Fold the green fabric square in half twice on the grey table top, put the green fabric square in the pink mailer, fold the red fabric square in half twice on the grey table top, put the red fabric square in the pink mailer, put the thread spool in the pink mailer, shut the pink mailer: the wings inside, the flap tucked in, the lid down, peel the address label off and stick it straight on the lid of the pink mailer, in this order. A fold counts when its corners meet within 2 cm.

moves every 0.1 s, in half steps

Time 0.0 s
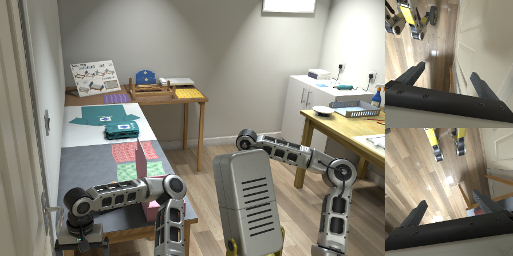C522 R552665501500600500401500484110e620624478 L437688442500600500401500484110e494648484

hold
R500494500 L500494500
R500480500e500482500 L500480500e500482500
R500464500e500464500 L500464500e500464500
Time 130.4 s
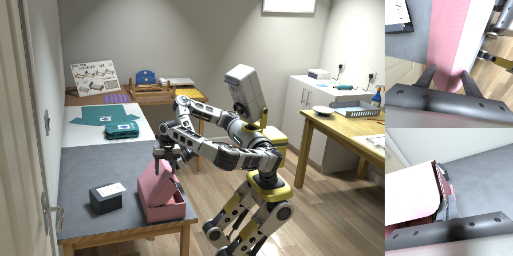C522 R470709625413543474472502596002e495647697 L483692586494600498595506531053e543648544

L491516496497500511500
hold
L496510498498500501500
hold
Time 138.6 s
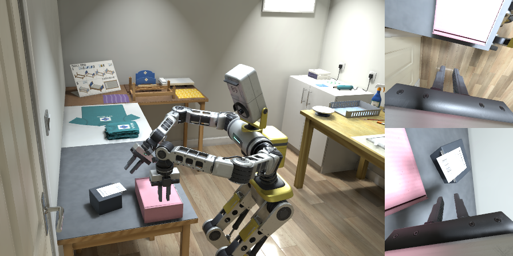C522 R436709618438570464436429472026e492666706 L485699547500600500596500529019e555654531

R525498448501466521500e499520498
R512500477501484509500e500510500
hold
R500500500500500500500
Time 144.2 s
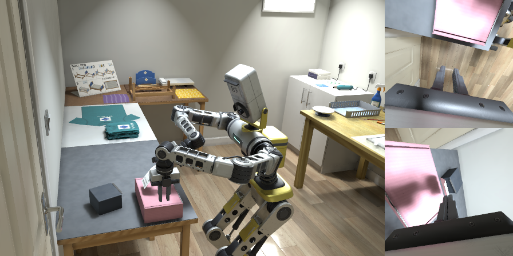C522 R474693601422557475446418483000e494657684 L485699547500600500596500529019e555654531

hold
hold
R502508499
R502516499 L499500503
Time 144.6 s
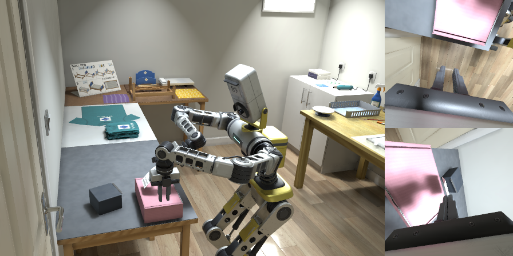C522 R475693601422557475445418482000e494657683 L485699547500600500596500529019e555654531

R503528501 L495504515
R505536501 L486508531
R509538504498500501500 L476516558
R515536505498500504500 L466522580
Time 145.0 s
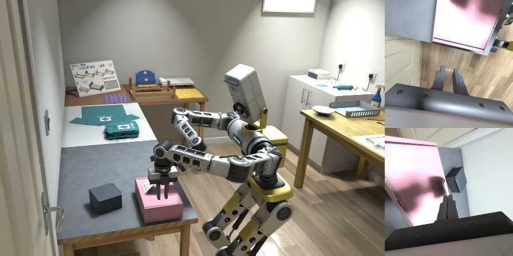C522 R476699602422557475445418483000e494660682 L483700552499600500596500529019e551654534

R518534508499500505500 L461526595
R520532507498500508500 L459526599500498500500
R519532505497500511500 L460528601
R516534504497500511500e505502481 L461526600
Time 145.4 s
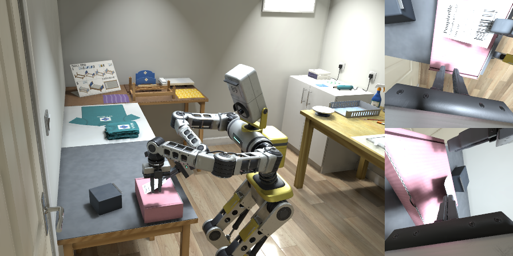C522 R480707603419553474450415484000e494664681 L474706573500600500595500530019e539656546

R515536505496500509500e507494477 L464528591
R511532503496500509500e507490477 L469532581
R508524502498500508500e507492480 L479536566
R503514501499500505500e508490482 L487536549
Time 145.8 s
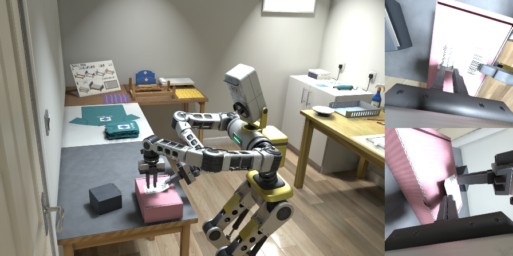C522 R483714604415546473457411486000e495663676 L467713592500600500595500530019e530659559

R501506502 L492532530
R500502500 L496526516
L499518505500500500500
R500500500500500500513 L499512503
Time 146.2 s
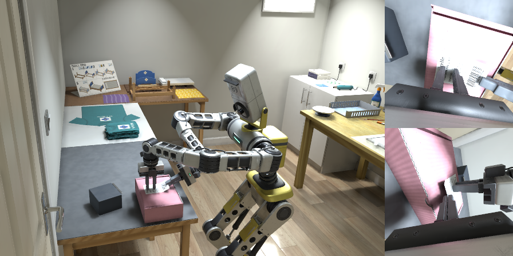C522 R483715604415544473458410487000e495662675 L466719598500600500595500530019e528661562

R500496500e502490499
R502492499e507480491
R507494500e507480491
R516498504e505484492
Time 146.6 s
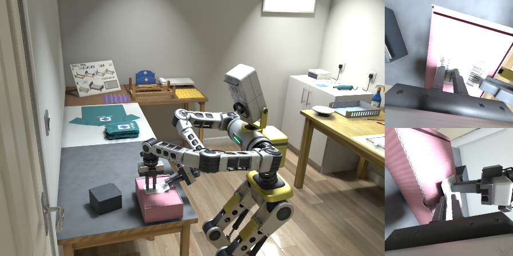C522 R483714604414544473458410487013e496659674 L466719598500600500595500530019e528662562

R524498509e506488490
R526498512501502497500e507482489
R525494522503500493500e507466500 L500506500
R518488538504500491500e502464522 L501500502
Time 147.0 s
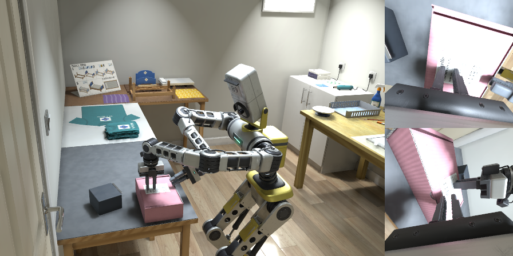C522 R489713607415546473456411486013e498654673 L466719598500600500595500530019e528662562

R500478558503500486500 L509492504
R484470575506500483500 L521486508
R470466587508502479500 L539484511
R462464592507502477500 L553490515
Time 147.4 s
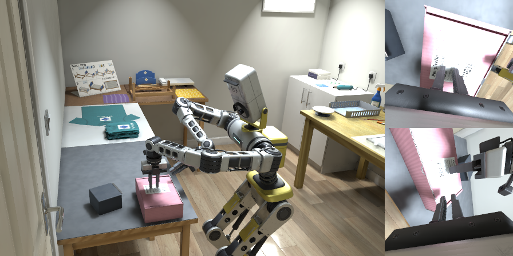C522 R486708622422557475445418483013e496646692 L471717600500600500595500530019e530660559

R456464594507500477500e514486652 L550498514e516486472
R456464594507500477500 L538506513e512490481
R457464593507500477500 L521514508
R461464586507500480500 L509520504
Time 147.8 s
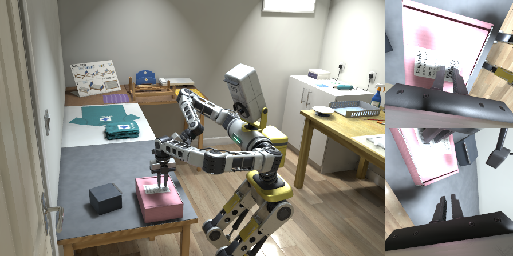C522 R477699643433571479432430479013e501644724 L479718603500600500595500530019e533658554

R471474564505500485500 L503520501
R481484539502500492500 L499512498
R490494518502500496500 L499510498
R494498506
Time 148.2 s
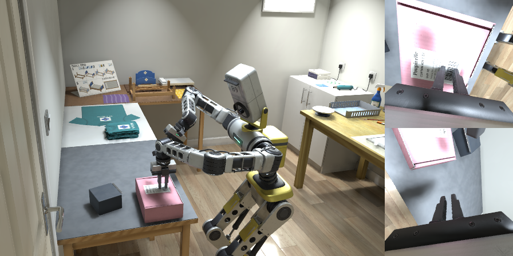C522 R473695653439577480427436477013e507645736 L479719603499600500595501530019e532659554

hold
hold
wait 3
R497502499
hold
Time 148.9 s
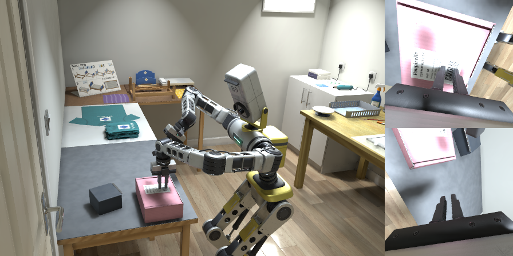C522 R473695653439577480427436477013e507645736 L479719603499600500595501530019e532659554

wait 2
L501502497
L501492497
R499498505 L504468495
R497492511500500500504 L508442493500500500503
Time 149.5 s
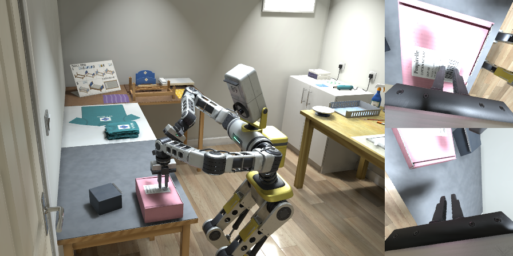C522 R472695653439577480427436477013e507645736 L480717602500600500595500530019e533658554

R494484525 L517422485
R488478535500502500513 L523408477500500500511
R487476540 L527402475
R487476540500500500520 L527408475500500500517
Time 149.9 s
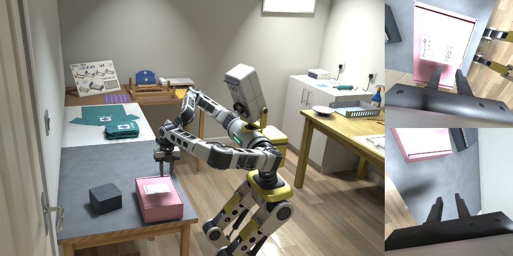C522 R470691660439577481427436477030e511647742 L484697598499600500595501530033e538649550

R491480531 L521430481
R492488518 L513456487
R496494509 L505480492
hold
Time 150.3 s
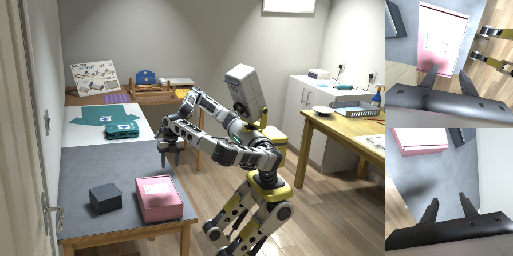C522 R469688665439577480427436477050e515648747 L487687595499600500595501530050e541645548

R500500500
hold
hold
hold
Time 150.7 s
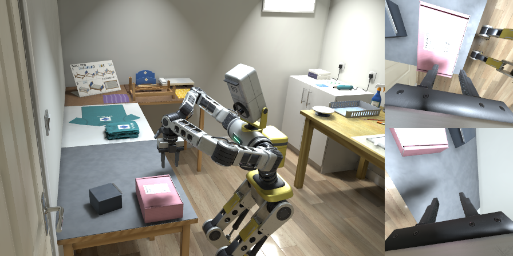C522 R469688665439577481427436477050e515648747 L487686595500600500595500530050e541645548

hold
hold
hold
hold
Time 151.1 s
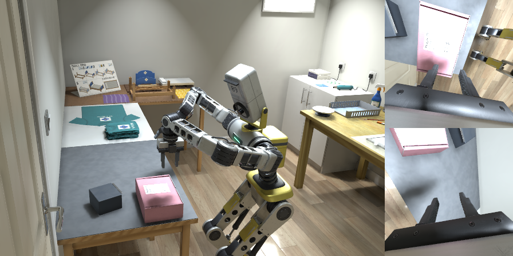C522 R469688665439577481427436477050e515648747 L487687595500600500595500530050e541645548

done
